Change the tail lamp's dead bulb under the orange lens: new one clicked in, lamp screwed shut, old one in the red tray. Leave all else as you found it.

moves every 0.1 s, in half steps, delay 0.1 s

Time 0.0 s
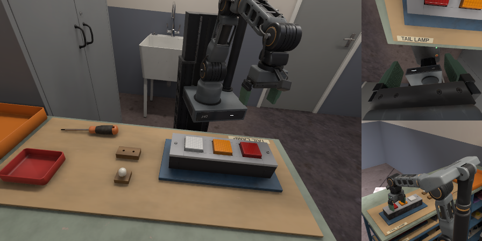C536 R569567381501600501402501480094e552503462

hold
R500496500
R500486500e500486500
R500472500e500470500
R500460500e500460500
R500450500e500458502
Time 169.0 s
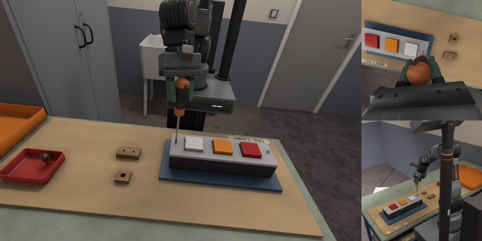C536 R504555352507592463403498476032e517468442

R504502497500576498500
R504502497498574498500
R504502497498576498500
R504502497498578498500
R503502495497584496500
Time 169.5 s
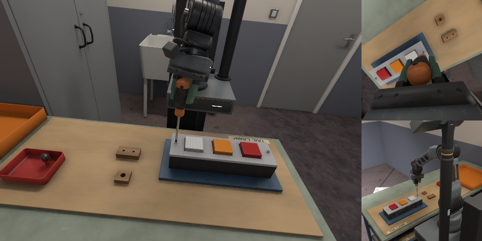C536 R505555352481592467411498546032e519468443

R503502495497594496500
R503502494498604498500
R503502494498608498500
R501502494496612499500
R499502494496614499500
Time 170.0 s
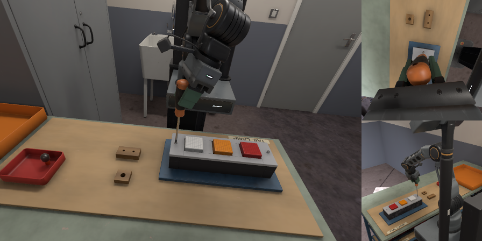C536 R506555351461592497486497599032e521471430

R497502494496612499500
R497504494496612499500
R495504497496610501500
R496504499496612501500
R496504499496604501500
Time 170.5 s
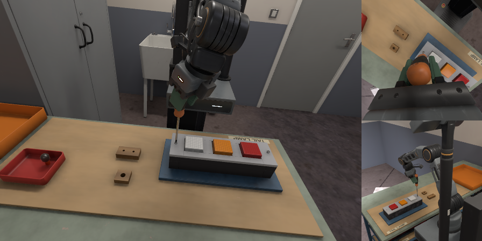C536 R505555350478592532579498561032e519478414

R496504499498584500500
R498500498498556500500
R498492500
R500486500498494500500
R502488500498468500500
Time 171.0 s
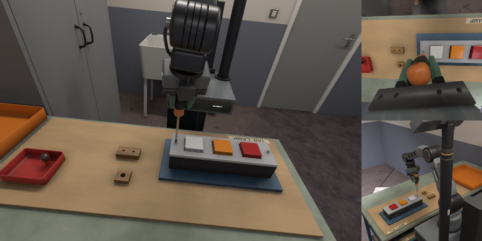C536 R504554350497592538599499512032e515481410

R504494499500444500500
R504498501502420500500
R502498502500404500500
R503498504500400500500
R505498503500398500500
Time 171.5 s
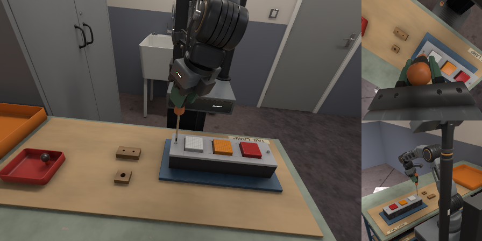C536 R505553350474593527570499572032e519478414

R505498503500398500500
R503498504500400500500
R501498504502400502500
R501500504502398502500
R501500504502398500500
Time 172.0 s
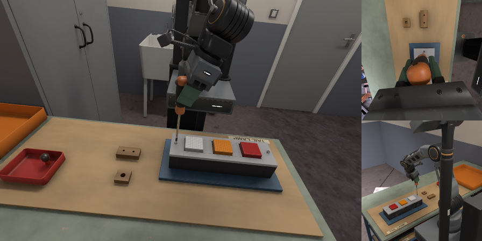C536 R506553351462592494481499598032e521471429

R499498506502402500500
R497498505500406500500
R496500503500410500500
R496500503502414502500
R496500503502420502500
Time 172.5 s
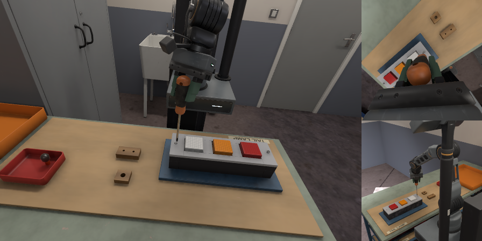C536 R505553352482593467411499546032e519468443

R496500501500430500500
R496500501500438500500
R498500500500452502500
R500500500500474502500
hold
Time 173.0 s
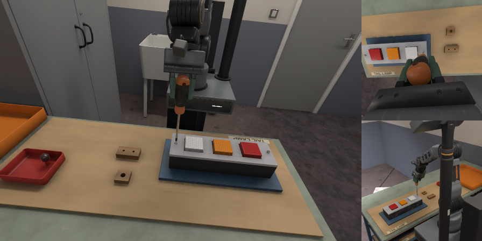C536 R505553352502592462400499492032e518468445

hold
R498504502
R499510504
R499512504
R500510502500504500500
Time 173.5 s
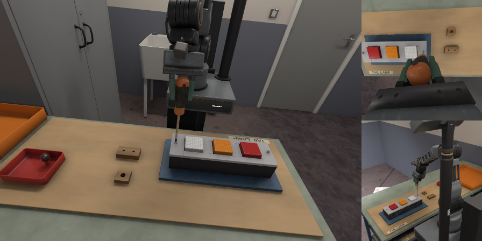C536 R504555353502592462400498491032e518468445

R500506500502518500500
R500504498504534499500
R500504498502552500500
R502504500502568500500
R502504500500576500500
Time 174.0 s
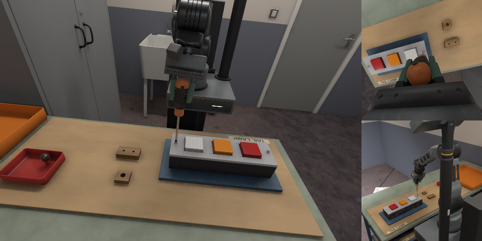C536 R505555352491593463402499522032e518468444

R502504498500576498500
R500504498500576498500
R502504498500576498500
R502504498500576498500
R500504498500574498500
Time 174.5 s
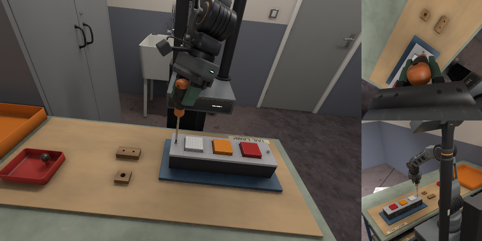C536 R505555352469593478440499580032e520469438

R500504498500564498500
R500504500500548500500
R500504500500528500500
hold
hold
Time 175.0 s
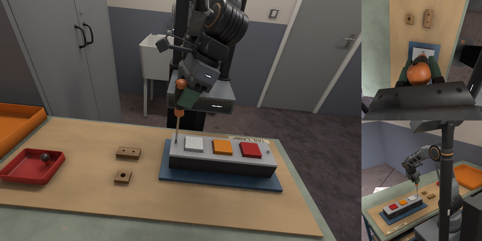C536 R505555351463593493477499597032e521471430

R500498502500500500500
R500492502500496500500
R498484500500488500500
R498478500500476500500
R502474502500448500500
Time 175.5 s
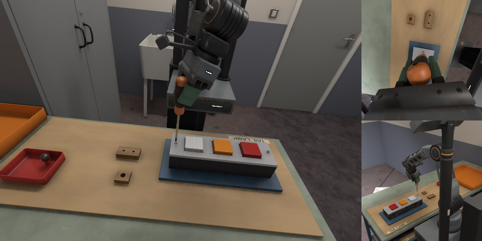C536 R505553352464593490471499596032e520470432

R508472503500420500500
R516476502500406500500
R526482500502400500500
R538490499502400502500
R546496498500402502500
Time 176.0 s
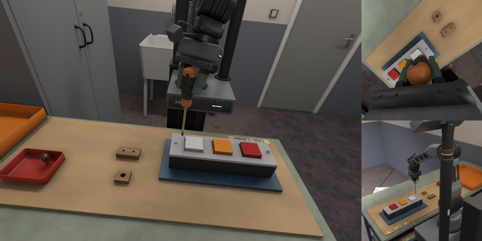C536 R510547352482593467411499546032e520468445

R554500496500400500500
R560500496502398500500
R568500494502396500500
R576502493500394500500
R581502491500392500500
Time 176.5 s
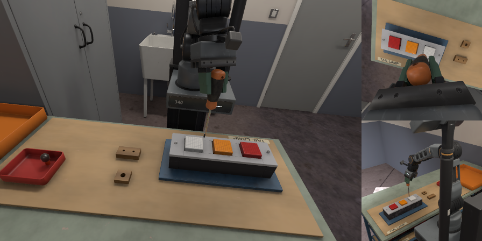C536 R526547351516593467411499454032e520468446

R585500490502392500500
R589500489502390500500
R588502492500392500500
R586502492500392500500
R581500491502392500500
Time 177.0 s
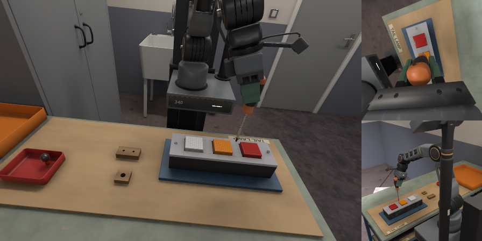C536 R550547348537593496492499400032e522471431

R576500491502392500500
R572500492500392500500
R564502493500392500500
R554504494500394500500
R542508496500396500500
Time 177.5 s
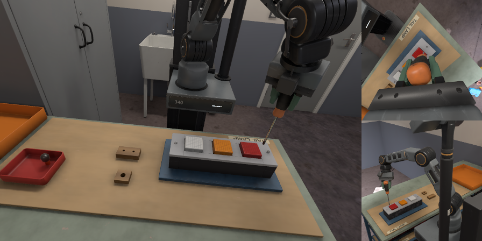C536 R569547346522593530581499442032e532480411

R530514498500396500500
R518516497502408500500
R508516499502430500500
R502510500500458500500
R500504502500482500500
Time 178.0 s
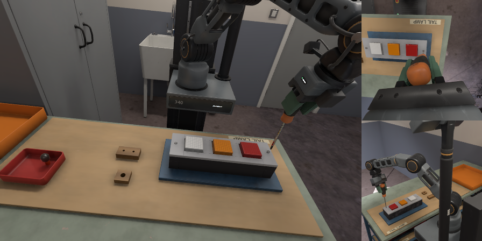C536 R575551346494593537598499519032e542490403

hold
R498500500
hold
hold
R500504502
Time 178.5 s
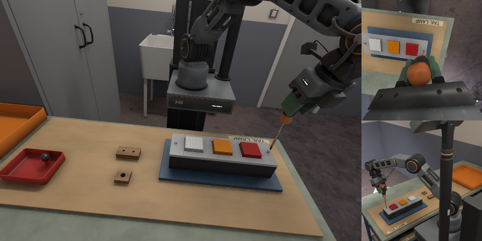C536 R575552346492593537597499523032e543490403

R499512506
R499512504
R500510500
R500510500
R500510500500504500500
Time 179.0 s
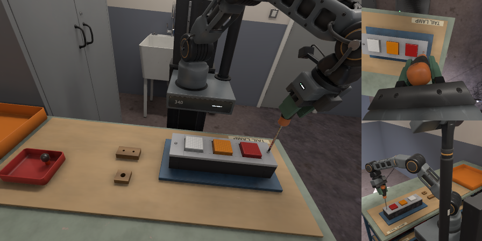C536 R575554347492593537597499523032e543490403

R498510500500524500500
R496510499502550500500
R494510501500580498500
R494510503500600500500
R496510503500608500500
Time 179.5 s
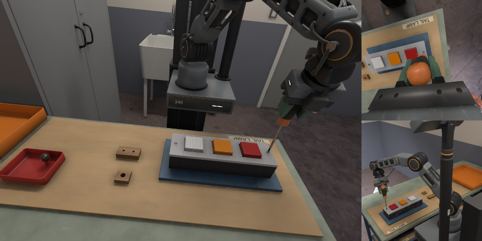C536 R574554347510593536598498478032e539488404

R496510503500610502500
R499510504500610502500
R499510504500610502500
R501510504502610502500
R501510504502610500500
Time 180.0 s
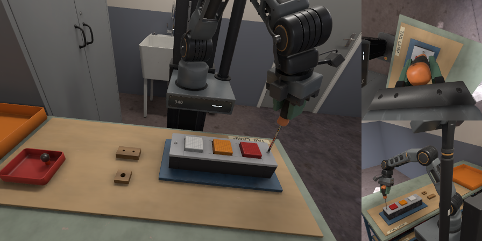C536 R573554348537592510532498405032e531478416

R503510506500610500500
R503510506500608502500
R504510501502600500500
R504508501502590498500
R504508501502586498500
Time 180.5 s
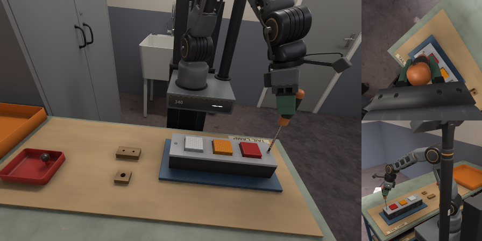C536 R574554349529592475440498420032e529472430

R504506501502584498500
R504506499502582498500
R506506499502582498500
R506506499502586498500
R504506499499590496500
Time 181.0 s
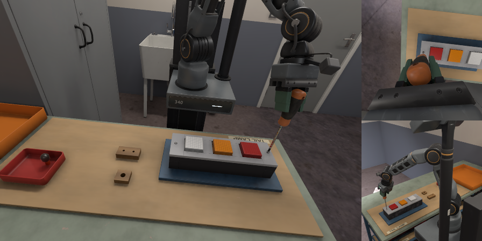C536 R575555349503592462401497486032e532471432

R504506497499598496500
R506506497499606496500
R505506495499610496500
R503506495499610496500
R501506494497610496500
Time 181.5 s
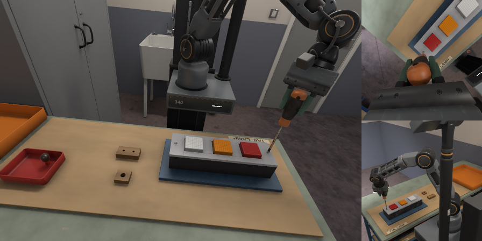C536 R576555348470592476432498573032e541476424

R499506494498610498500
R499506494498610498500
R497506494498610498500
R497508496498612498500
R495508497498604498500
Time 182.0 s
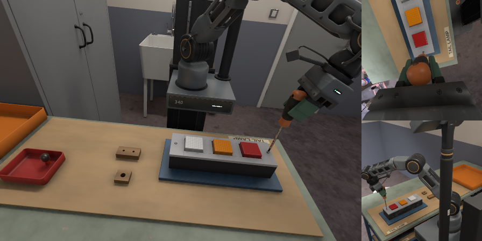C536 R576555347464592513527498596032e548487410

R498508498498584500500
R498504498498560500500
R498498498
R500490500500498500500
R500488500498468500500
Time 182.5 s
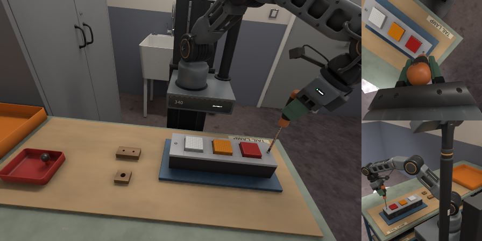C536 R575554346475592529573498568032e547491404

R502492502498440500500
R503496504500414500500
R505498503500398502500
R503498506500390502500
R501498506502390500500
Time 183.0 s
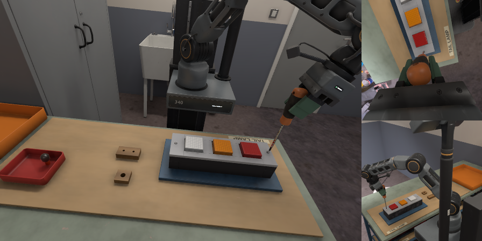C536 R576553347462592505510499600032e548486410

R499498504502390500500
R501500504500388502500
R499500506500388502500
R497498506502388500500
R496498503502390500500
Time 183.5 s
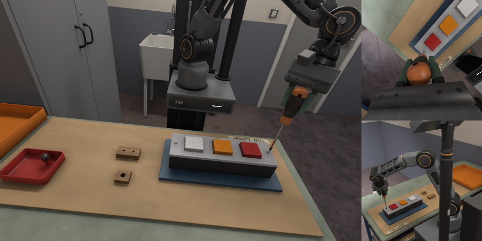C536 R576553349477592470418498557032e541476425

R496498501500394500500
R496500501500402502500
R494500501500410502500
R496500501500414502500
R496498499500416500500
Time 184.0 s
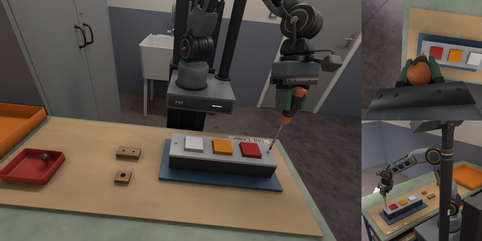C536 R574553349511593464405499468032e531471433

R496500499500416502500
R496500499500414502500
R496502499500412500500
R495500497500406500500
R497500496500396502500
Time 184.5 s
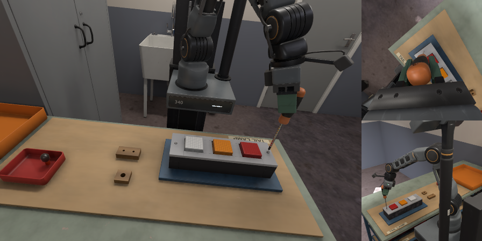C536 R573553349534592483458499409032e529471430

R499500494500392502500
R499502494500390500500
R499502496500398500500
R500500498500418500500
R502500498500444500500
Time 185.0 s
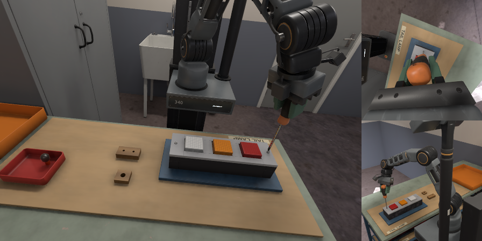C536 R573553347533593518552499414032e532478415

R500500500500474500500
hold
hold
hold
R502502498
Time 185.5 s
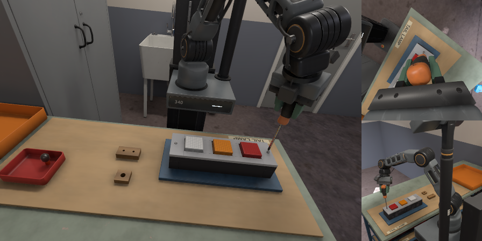C536 R573553347529592524566499425032e533481411

R502506498
R500508498
R500510500500504500500
R500508500500526500500
R498504500500554500500
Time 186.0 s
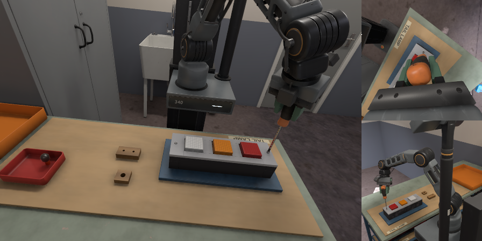C536 R574554347531592523563498422032e533481411

R498504502500582500500
R501504504500602502500
R501504504500612502500
R503504504500610500500
R503504504500602500500
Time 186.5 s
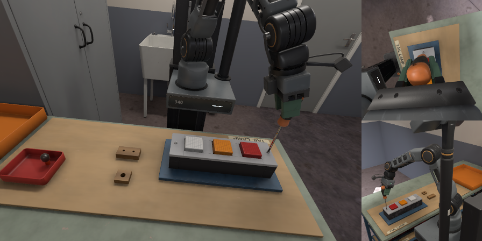C536 R573555348538592492482499402032e530474423

R502504502500594500500
R502504502500590498500
R504502501500584498500
R504502499500580498500
R504502499502580498500
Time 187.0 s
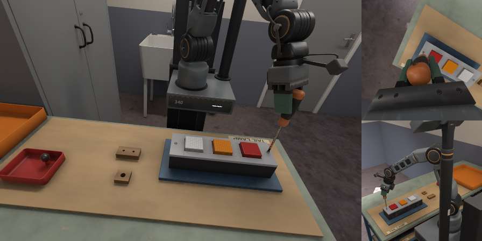C536 R574555349518592466414498449032e530471432

R504502499500582498500
R506502499500586498500
R506502497499596496500
R504502497499606496500
R503502495499610496500
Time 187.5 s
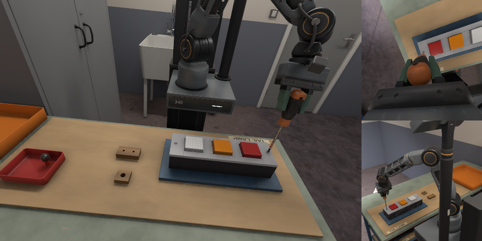C536 R575555349486592464405498530032e536473430

R503502495497614496500
R503504495498612498500
R503504495498612498500
R499504494496614499500
R499504494495612497500
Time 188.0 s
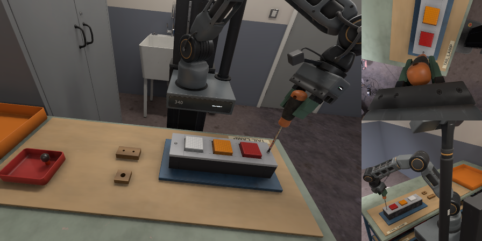C536 R576555348461592494481498598032e546482417

R497504494496610499500
R497504494498610498500
R497504496498592498500
R498502498496566499500
R500496498498534500500
